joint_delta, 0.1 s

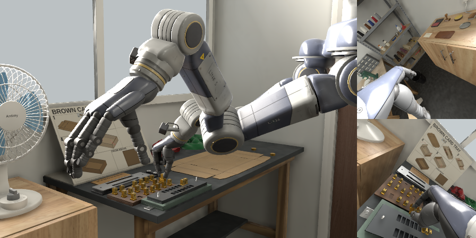R joints 22 57 -78 87 18 -99 87, 549 -114 77, 2 -1 -100, 83 -56 2, 0, tips 15 35 124, 17 56 126, 6 44 67, -10 41 59, -21 40 54. L joints -4 70 48 89 -47 -95 -22, 522 457 263, 0 0 -100, -77 -64 0, 96, tips 15 12 123, 21 -106 124, 4 -106 125, -13 -107 122, -28 -104 102. Torso joints 569. Base. Camera 337 976 406, 15 -98 -13, -99 -15 1

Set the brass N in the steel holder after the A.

R573476465585492471501499t501510497i501490497m500500498r500501499l500501498 L500500500500500501500500 B500500500
